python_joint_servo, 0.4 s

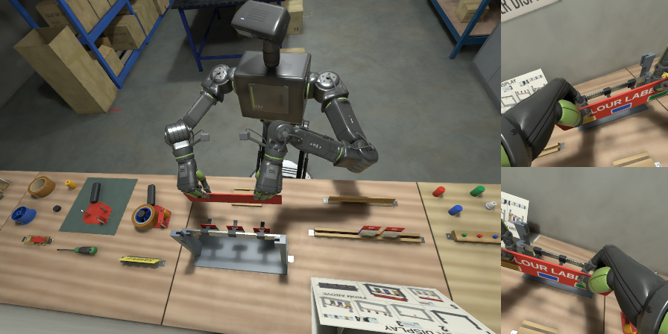R joints 67 27 -33 100 -126 93 -132, 559 -101 306, 3 38 -92, 99 9 7, 0, tips 15 42 123, 16 53 126, 7 45 63, -10 42 56, -22 41 51. L joints 81 29 -56 110 49 -97 86, 529 61 306, 16 -34 -93, -97 -25 -8, 0, tips 16 -41 123, 16 -53 125, 6 -45 63, -10 -43 56, -22 -41 51. Torso joints 454. Base. Camera 854 229 1011, -50 -26 -83, -28 95 -13
right.servo_j([1.168, 0.470, -0.570, 1.746, -2.204, 1.626, -2.309])
right.gripper.move(0.000)
right.move_thumb(0.015, 0.042, 0.123)
right.move_index(0.016, 0.053, 0.126)
right.move_middle(0.007, 0.045, 0.063)
right.move_ring(-0.010, 0.042, 0.056)
right.move_little(-0.022, 0.041, 0.051)
left.servo_j([1.407, 0.513, -0.981, 1.928, 0.863, -1.694, 1.493])
left.gripper.move(0.000)
left.move_thumb(0.016, -0.041, 0.123)
left.move_index(0.016, -0.053, 0.125)
left.move_middle(0.006, -0.045, 0.063)
left.move_ring(-0.010, -0.043, 0.056)
left.move_little(-0.022, -0.041, 0.051)
torso.move(0.454)
base.move(0.000, 0.000, 0.000)

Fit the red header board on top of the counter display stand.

right.servo_j([1.381, 0.331, -0.588, 1.355, -2.224, 1.586, -2.469])
right.move_thumb(0.022, 0.081, 0.098)
right.move_index(0.027, 0.007, 0.093)
right.move_middle(0.007, 0.045, 0.062)
right.move_ring(-0.011, 0.042, 0.056)
right.move_little(-0.021, 0.041, 0.052)
left.servo_j([1.533, 0.431, -0.951, 1.594, 0.905, -1.628, 1.295])
left.move_thumb(0.022, -0.081, 0.098)
left.move_index(0.026, -0.011, 0.096)
left.move_middle(0.006, -0.045, 0.062)
left.move_ring(-0.010, -0.044, 0.055)
left.move_little(-0.021, -0.041, 0.051)
